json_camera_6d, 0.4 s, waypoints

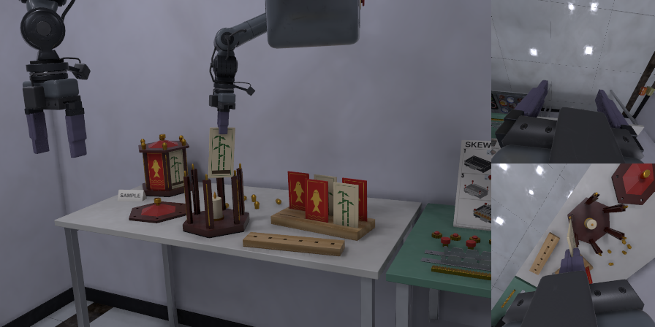R -76 -109 1697, -5 98 19, -36 -19 91, 3. L -338 -28 938, 5 97 22, -84 -8 54, 94. Base. Camera 628, -5 -97 -23
{"right": {"position": [-0.076, -0.109, 1.697], "rotation": [-0.933, 0.021, -0.360, -0.357, -0.191, 0.914], "gripper": 0.003}, "left": {"position": [-0.338, -0.028, 0.938], "rotation": [-0.540, 0.218, -0.813, -0.840, -0.077, 0.537], "gripper": 0.094}, "base": [0.000, 0.000, 0.000]}

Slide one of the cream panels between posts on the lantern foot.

{"right": {"position": [-0.089, -0.087, 1.696], "rotation": [-0.934, 0.126, -0.334, -0.353, -0.189, 0.916], "gripper": 0.003}, "left": {"position": [-0.338, -0.028, 0.938], "rotation": [-0.540, 0.218, -0.813, -0.840, -0.077, 0.537], "gripper": 0.094}, "base": [0.000, 0.000, 0.000]}
